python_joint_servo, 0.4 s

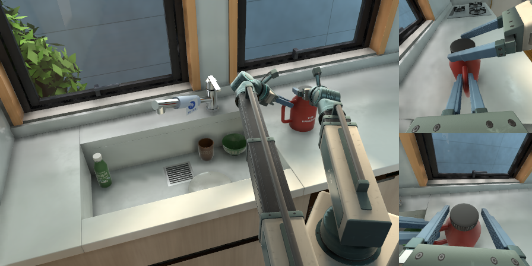R joints 67 20 16 15 -25 163, 328 -762 1013, 45 -79 -42, -87 -50 0, 78. L joints -58 231 216 54 -75 100, 373 -699 974, -53 -62 -58, -76 65 0, 14. Torso joints 623. Camera 72 426 1756, 42 -66 -63, -87 -49 -6
right.servo_j([1.171, 0.020, 0.016, 0.257, -0.442, 2.854])
right.gripper.move(0.078)
left.servo_j([-1.013, 0.231, 0.216, 0.934, -1.317, 1.750])
left.gripper.move(0.014)
torso.move(0.623)

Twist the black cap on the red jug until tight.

right.servo_j([1.170, 0.019, 0.016, 0.259, -0.444, 2.851])
left.servo_j([-1.013, 0.231, 0.216, 0.931, -1.319, 1.757])
left.gripper.move(0.000)
